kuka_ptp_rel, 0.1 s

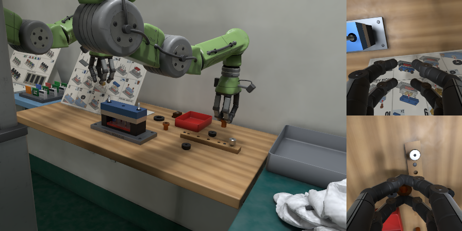R joints 12 -1 59 43 135 126 -49, 541 -295 97, 1 0 -100, -99 13 -1, 0, tips 19 -3 146, 18 4 146, -18 3 145, -18 -3 145. L joints 2 -26 82 56 60 -148 -40, 464 213 165, 0 0 -100, 13 99 0, 22, tips 18 19 147, 18 -19 147, -18 -18 147, -18 19 147. Torso joints 761. Base. Camera -312 -575 388, 82 47 -32, 51 -86 7

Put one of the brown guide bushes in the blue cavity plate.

R: PTP_REL {A1 -2.39, A2 -4.13, A3 3.15, A4 2.50, A5 -1.77, A6 2.63, A7 0.63}
L: GRIP(22.7)
